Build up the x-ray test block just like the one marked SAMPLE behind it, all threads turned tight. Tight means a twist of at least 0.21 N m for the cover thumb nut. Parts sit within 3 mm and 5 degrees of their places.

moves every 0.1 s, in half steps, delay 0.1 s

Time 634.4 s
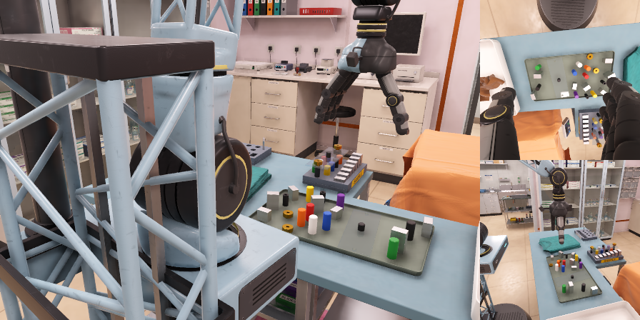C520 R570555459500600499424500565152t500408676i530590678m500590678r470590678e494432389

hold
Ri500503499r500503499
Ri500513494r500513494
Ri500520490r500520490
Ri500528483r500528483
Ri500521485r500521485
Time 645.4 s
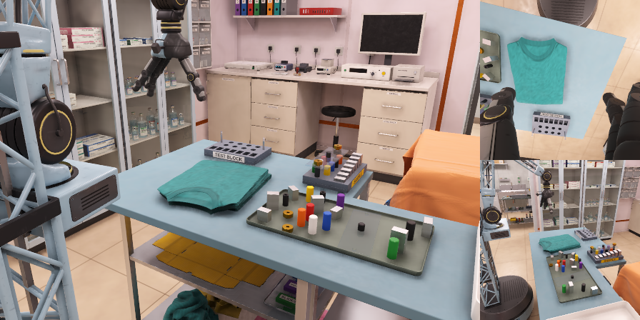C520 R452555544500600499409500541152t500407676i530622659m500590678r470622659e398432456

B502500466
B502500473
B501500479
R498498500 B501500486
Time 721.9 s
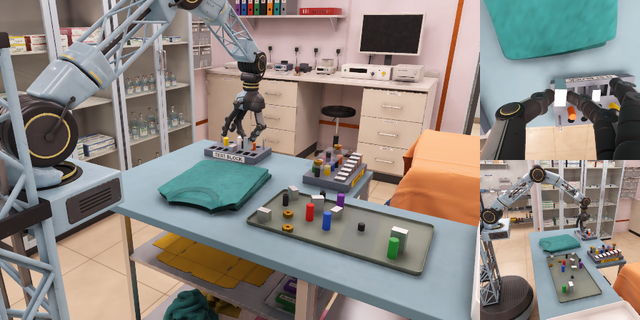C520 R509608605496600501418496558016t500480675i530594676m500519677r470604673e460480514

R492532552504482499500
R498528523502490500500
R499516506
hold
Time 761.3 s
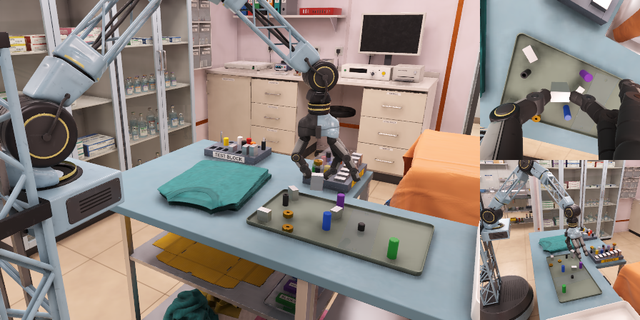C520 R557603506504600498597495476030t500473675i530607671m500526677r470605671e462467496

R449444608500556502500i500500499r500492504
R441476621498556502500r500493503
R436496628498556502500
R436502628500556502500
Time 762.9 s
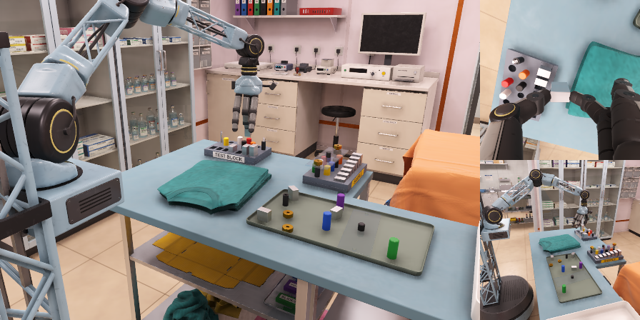C520 R508594605499600495474495404030t500473675i530601674m500526677r470595676e418490543

R464558577500538500500
R484584535502522500500
R497580507
R502558500e500526512
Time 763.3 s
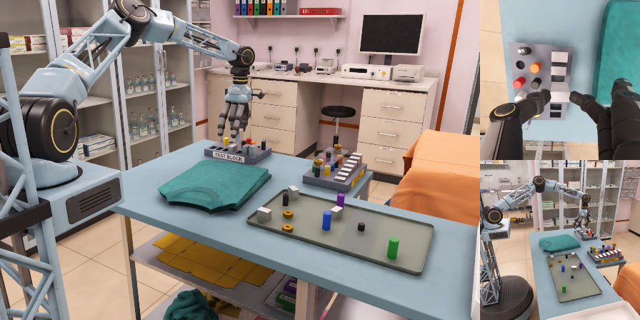C520 R501606619498600495452495413030t500473675i530601674m500526677r470595676e416503551

R502530498
hold
hold
hold
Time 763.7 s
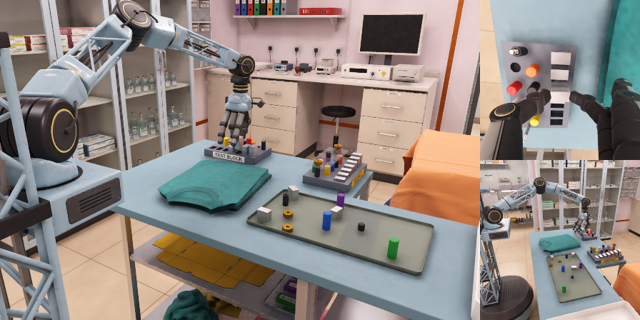C520 R501612619498600496452496412030t500473675i530601674m500526677r470595676e416506553

hold
R500512502498502500500
R500524502498506498500
R502528502
R500522500
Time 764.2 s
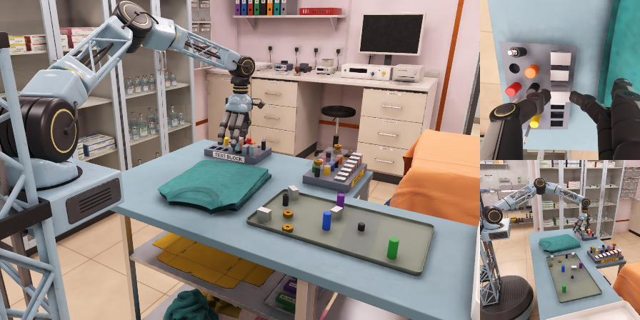C520 R501614619498600495450495413030t500473675i530601674m500526677r470595676e416508553

R502522498
R500530500
R500524500
hold
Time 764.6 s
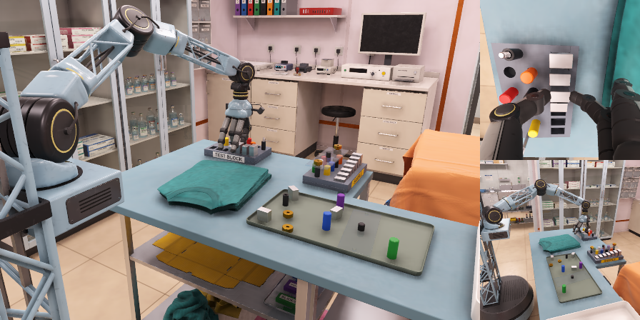C520 R501620619499600495450495414030t500473675i530601674m500526677r470595676e417511554

hold
hold
R500500500498500500500
hold
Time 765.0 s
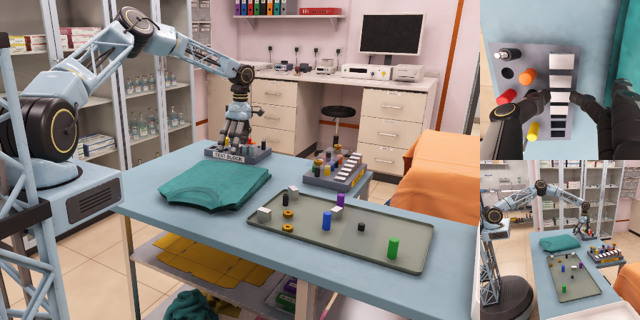C520 R501621619499600495450495414030t500473675i530601674m500526677r470595676e417511555

hold
hold
Rt500507498i500503498m500489497
Rt500501500i500501500m500499500
Rt500499500m500501500
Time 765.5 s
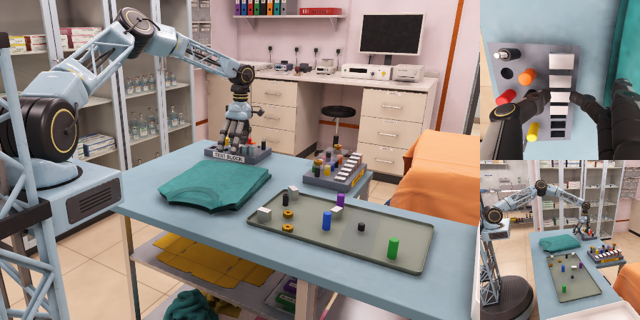C520 R501621619499600494450494414031t500472675i530601675m500526678r470595676e417512555

hold
Rt500499500m500500499
Rt500498500m500501500r500502499
Rt500497500i500504498m500502500r500505498
Rm500502500
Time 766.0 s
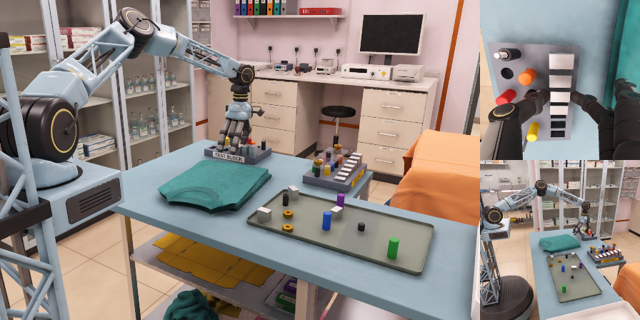C520 R501621619499600494450495414035t500470676i530602674m500528677r470595676e417512555

R500486500t500503500i500522483m500498500r500528482
R502460498t500503499i500520485m500496499r500525483
R514444477500494500500t500509498i500514489m500488497r500514491
R539446441500488500500t500502500i500508493m500499501r500507494
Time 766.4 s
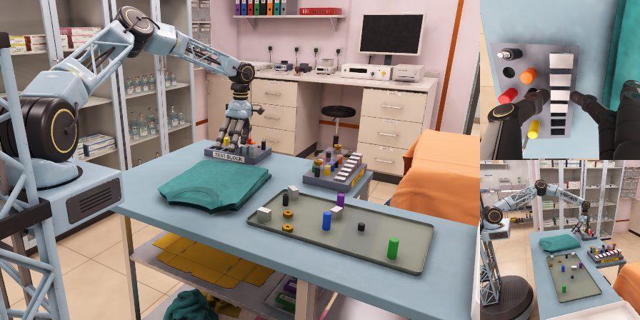C520 R501618619499600494450495414034t500470676i530617664m500528677r470617663e417510554

R562462407500484500500m500500501
R573480389500484502500t500505499i500498502m500494499r500499501e530454471
R574494384500484502500t500499501i500501499m500501501r500502499
R574502386500482500500
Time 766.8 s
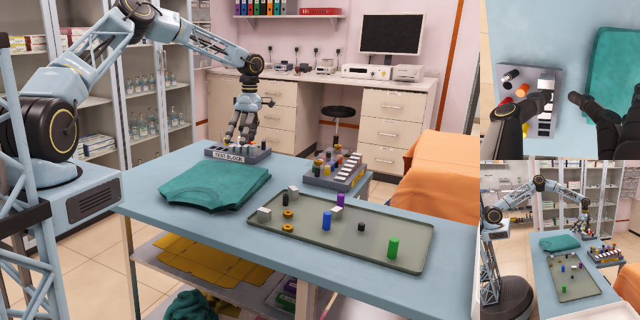C520 R512609603499600495458495409026t500474675i530624658m500523677r470623658e421500549

R576500386500482498500t500497501
R576498384500482500500i500503497
R574498386500484500500m500501500
R576500386500484500500i500504496
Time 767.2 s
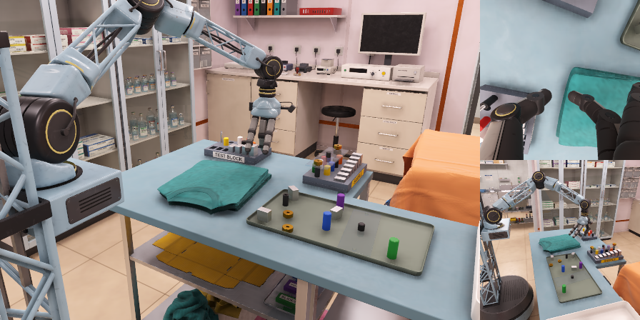C520 R527610580499600495470495405029t500473676i530622660m500525678r470625657e430493542

R574500386498484500500e553488467
R576500384498482498500e555490466
R576500386500482498500e559490462
R574498386500482500500i500504496
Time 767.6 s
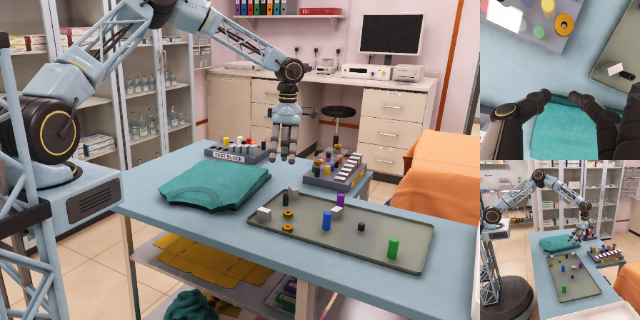C520 R542610557499600495482495402029t500473676i530622659m500525678r470625657e442490534

R576498384500484500500
R576500386500484500500i500503497
R574500386500482498500
R574500386500482498500
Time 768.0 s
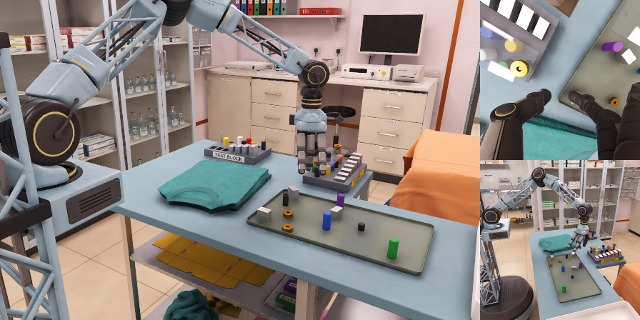C520 R558610534500600496494496400029t500472676i530622660m500525678r470625657e455488525

R569504393500484500500i500503497
R563512402500486500500
R549520427500488500500
R531526454500492498500
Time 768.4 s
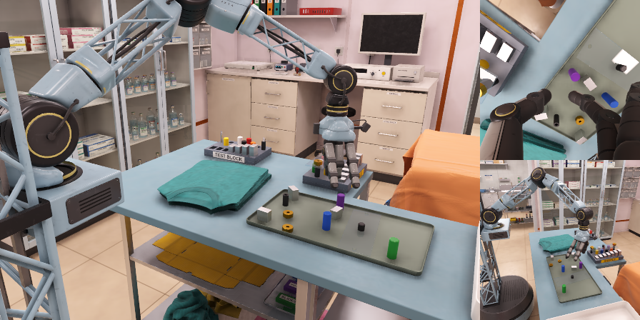C520 R572611512500600496506496400029t500472676i530621660m500525678r470625657e468489514

R514524477500496498500i500503497
Re505510503
hold
Ri500503497
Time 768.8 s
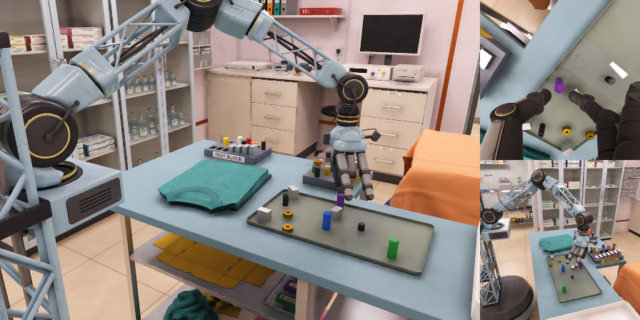C520 R576615505500600496510496401030t500472676i530620661m500525678r470625657e473491511

R500500500
R500504500i500503497
R500518500i500503497
R500536502i500503497
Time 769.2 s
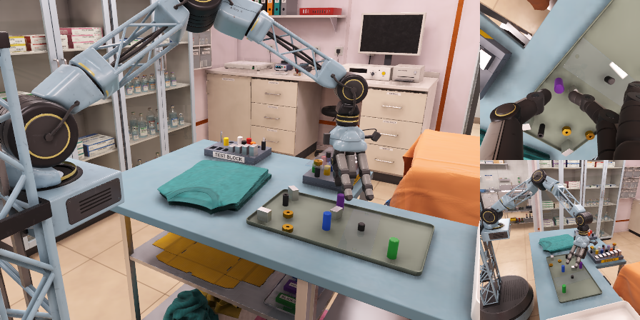C520 R576615505501600496510496401030t500472676i530618663m500525678r470625657e473492512

R502542500498502500500i500503497
R502536500t500502500i500508493m500498500
R500520500500500500500t500505500m500495500
R500510500m500495500
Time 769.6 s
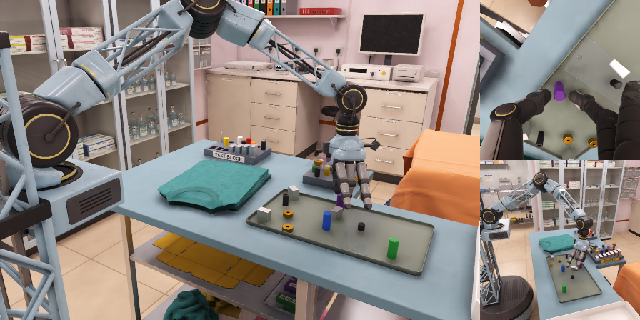C520 R576623505500600495509495401029t500473676i530616664m500525678r470625657e475496513

Rt500505500m500495500
Rt500505500m500494500
Rt500502500m500494500
Rt500504498i500502498m500492497r500498501
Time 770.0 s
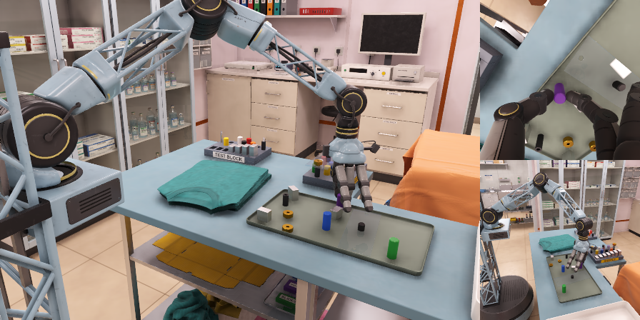C520 R576624505500600495510495401019t500478676i530621660m500520679r470625657e476496513

Rt500510496i500499501m500484493r500495505
Rt500515494i500495504m500478490r500493506
R498494500i500492506m500480491r500492506
R498474500t500515495i500492506m500479491r500492506
R498444502500496500500i500492506r500492506
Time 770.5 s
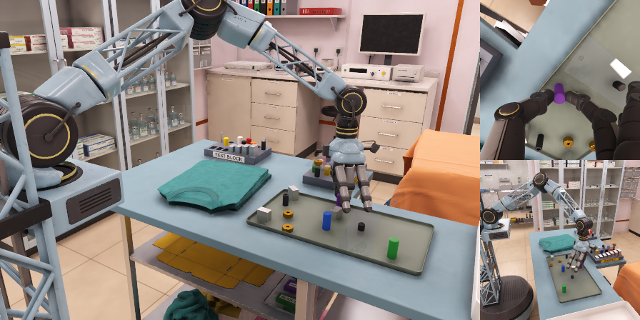C520 R576624505500600495510495401016t500479675i530616664m500518678r470618663e476496513

R494412513500482500500i500492505r500492505
R488394528500466500500i500494504r500492505
R472404563500456500500i500497502r500492505
R459432594498454500500i500496502r500492505e446462519
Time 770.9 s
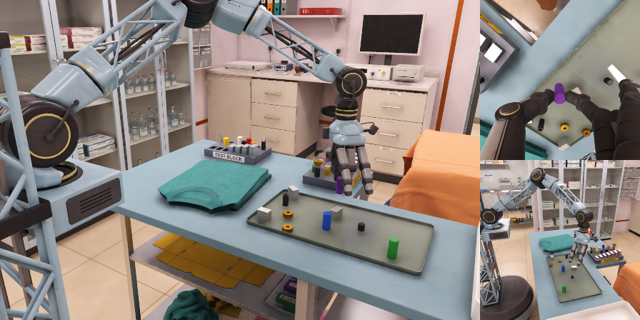C520 R575608508501600496521495402016t500479676i530606671m500518678r470607670e470487511

R449468618498454500500i500498501r500492504e449482533
R448488624500454500500e455492534
R448498624500454502500i500497501
R448500624500456500500r500496501
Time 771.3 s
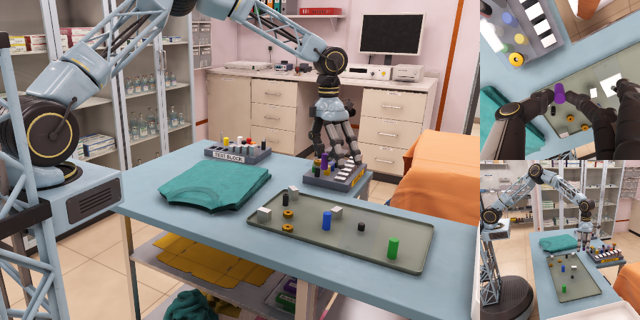C520 R566599530503600496552495414016t500479676i530604672m500518678r470598675e460482515

R446502627500456500500
R446500625502456500500i500495502r500498501
R446498625502454502500
R448500624500454500500i500495502
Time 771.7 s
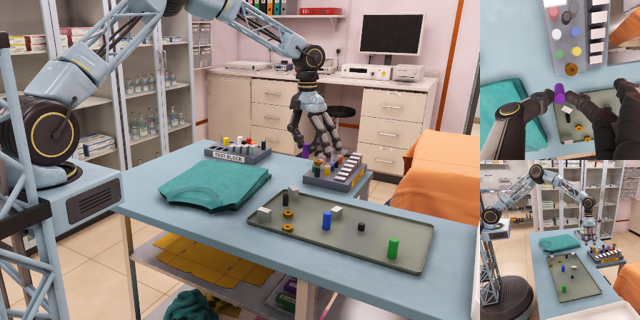C520 R555599555504600496576495435016t500479676i530600674m500518678r470594676e453482521

R446500627500456500500
R446500627502456500500
R448498624502456502500
R447500622502454500500
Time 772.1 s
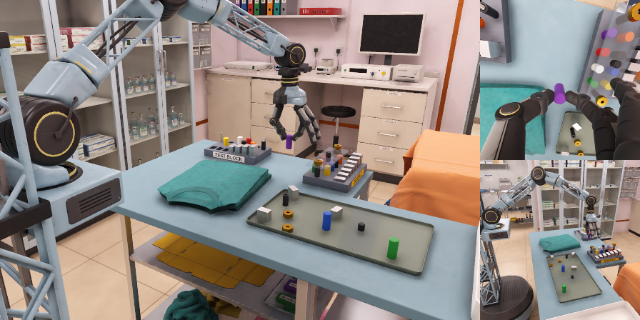C520 R544599580504600497592495462016t500479676i530595676m500518678r470595676e449486528

R446500625502454500500
R446498625502454500500
R448498624502456500500
R448502624502456500500
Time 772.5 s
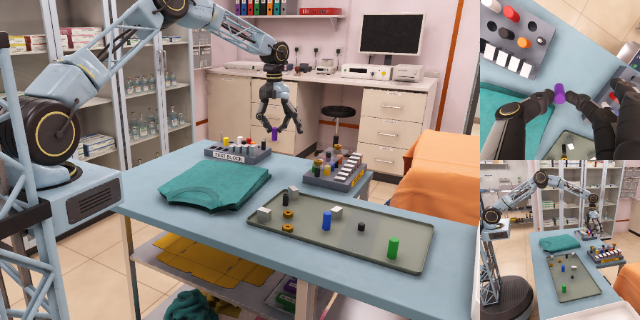C520 R534599606505600499600495494016t500479676i530595676m500518678r470595676e447493534

R448508624502456500500
R452518615502458500500
R465546585500466502500
R481568546500478500500
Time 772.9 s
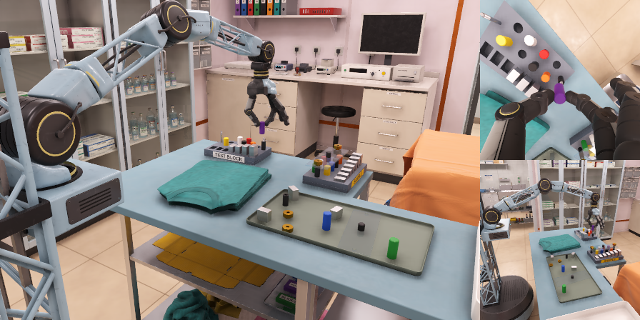C520 R523601631504600501597496524016t500479676i530595676m500518678r470595676e447508542

R495572517502490500500
R499552504e496518511
R500528498
hold
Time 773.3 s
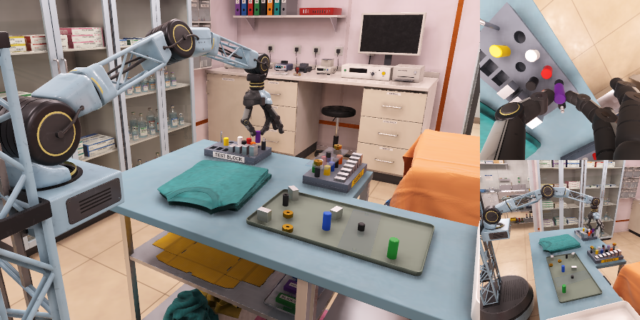C520 R520614637504600501594496534016t500479676i530595676m500518678r470595676e448519547

hold
hold
hold
R502506502500500502500
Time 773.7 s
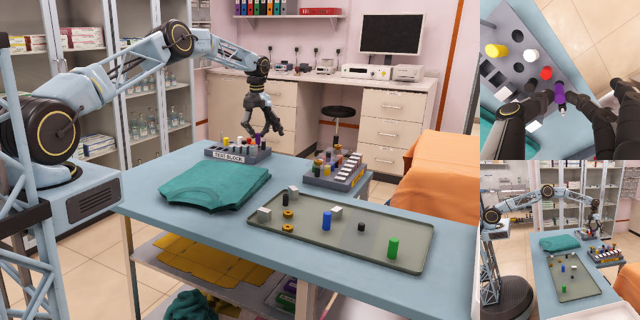C520 R520615637504600502594495534016t500479676i530595676m500518678r470595676e448519546

R503510504
R502516502500500502500
R500518502
R500524500
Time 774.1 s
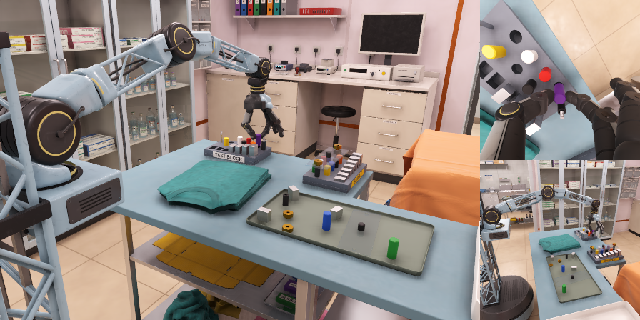C520 R521617637503600502594496534016t500479676i530595676m500518678r470595676e449521547

R500532500
R500524500
hold
hold
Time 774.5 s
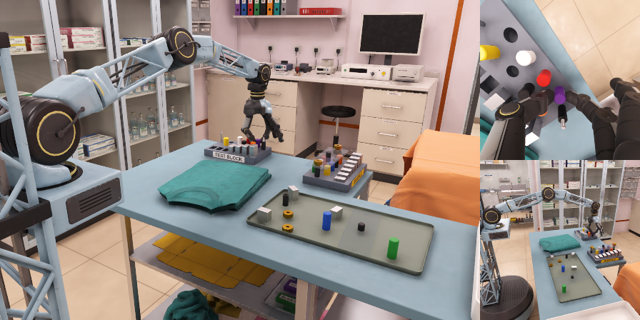C520 R521622637503600502594497534015t500479676i530595676m500518678r470595676e450524547

hold
Rt500507497m500489496
Rt500501500m500499500
Rt500499500m500501500
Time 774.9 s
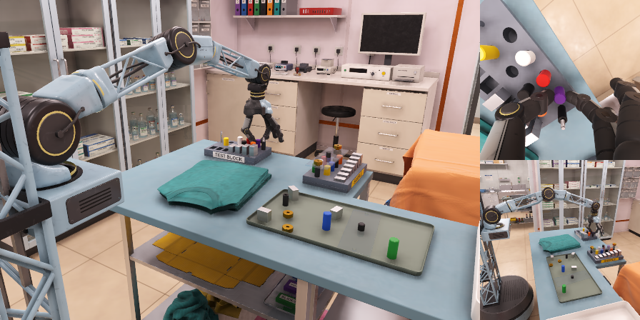C520 R521622637503600502594497534016t500479676i530595676m500519678r470595676e450524547

Rt500499500
Rt500499500
Rt500499500m500500499
Rt500496500m500504500
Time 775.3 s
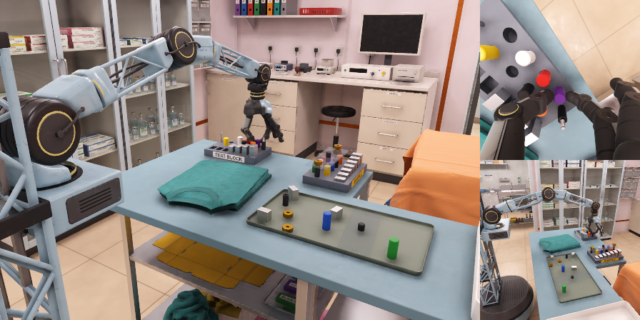C520 R521622637503600502594497534020t500477676i530595676m500520678r470595676e450524547

Rt500495500m500505500
Rt500497500i500504498m500504500r500504498
Ri500515492r500516492
R500484498i500520489r500517491
